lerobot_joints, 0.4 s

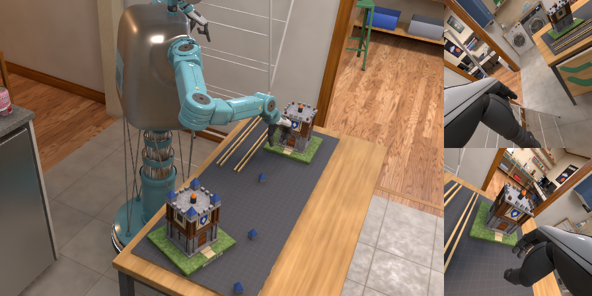R joints 107 106 -115 129 67 -44 18, 364 -411 143, 1 0 -100, 98 21 1, 35, tips 16 22 125, 24 72 126, 7 72 125. L joints -26 51 61 141 86 -91 -3, 288 392 234, 0 0 -100, -92 39 0, 64, tips 15 8 124, 15 -100 126, 6 -43 74. Torso joints 335. Base. Camera -339 -1626 1059, 30 76 -57, 94 -32 7
{"right_j1.pos": 106.5, "right_j2.pos": 105.8, "right_j3.pos": -115.4, "right_j4.pos": 128.9, "right_j5.pos": 67.0, "right_j6.pos": -43.9, "right_j7.pos": 18.2, "right_grip.pos": 36, "right_thumb_x.pos": 15.5, "right_thumb_y.pos": 22.2, "right_thumb_z.pos": 124.7, "right_index_x.pos": 23.8, "right_index_y.pos": 72.1, "right_index_z.pos": 125.6, "right_middle_x.pos": 6.6, "right_middle_y.pos": 72.0, "right_middle_z.pos": 125.3, "left_j1.pos": -26.2, "left_j2.pos": 50.8, "left_j3.pos": 60.7, "left_j4.pos": 140.8, "left_j5.pos": 85.6, "left_j6.pos": -90.8, "left_j7.pos": -3.4, "left_grip.pos": 67, "left_thumb_x.pos": 14.6, "left_thumb_y.pos": 7.8, "left_thumb_z.pos": 124.3, "left_index_x.pos": 14.8, "left_index_y.pos": -99.5, "left_index_z.pos": 125.6, "left_middle_x.pos": 6.0, "left_middle_y.pos": -43.4, "left_middle_z.pos": 74.3, "t1.pos": 334.9, "forward.pos": 0.0, "left.pos": 0.0, "turn_left.pos": 0.0}

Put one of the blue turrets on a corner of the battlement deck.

{"right_j1.pos": 105.2, "right_j2.pos": 117.9, "right_j3.pos": -126.7, "right_j4.pos": 129.6, "right_j5.pos": 46.3, "right_j6.pos": -38.1, "right_j7.pos": 34.4, "right_grip.pos": 36, "right_thumb_x.pos": 15.7, "right_thumb_y.pos": 22.0, "right_thumb_z.pos": 124.7, "right_index_x.pos": 23.9, "right_index_y.pos": 72.5, "right_index_z.pos": 125.6, "right_middle_x.pos": 6.6, "right_middle_y.pos": 71.9, "right_middle_z.pos": 125.3, "left_j1.pos": -26.3, "left_j2.pos": 50.9, "left_j3.pos": 60.5, "left_j4.pos": 140.7, "left_j5.pos": 85.5, "left_j6.pos": -90.7, "left_j7.pos": -3.4, "left_grip.pos": 67, "left_thumb_x.pos": 14.7, "left_thumb_y.pos": 6.9, "left_thumb_z.pos": 124.3, "left_index_x.pos": 14.7, "left_index_y.pos": -101.1, "left_index_z.pos": 125.5, "left_middle_x.pos": 6.0, "left_middle_y.pos": -43.4, "left_middle_z.pos": 74.5, "t1.pos": 335.2, "forward.pos": 0.0, "left.pos": 0.0, "turn_left.pos": 0.0}
